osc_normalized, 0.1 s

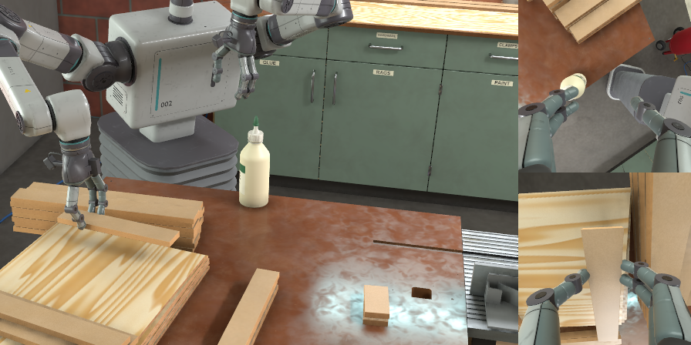R 580 -509 108, 9 7 -99, -59 81 0, 41, tips 0 -29 145, 12 29 146, -12 29 147. L 472 -93 290, -13 -14 -98, -98 -14 15, 74, tips 0 46 145, 12 -45 147, -12 -45 146. Camera 2029 -1092 961, -74 52 -44, 56 83 3

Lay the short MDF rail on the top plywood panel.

[0.005, 0.000, -0.026, 0.007, 0.002, -0.010, 0.58, 0.000, 0.000, 0.000, 0.000, 0.000, 0.000, 0.000, 0.000, 0.000, 0.000, 0.000, 0.000, 0.000, 0.000, 0.000, -0.18, 0.000, 0.000, 0.000, 0.000, 0.000, 0.000, 0.000, 0.000, 0.000]
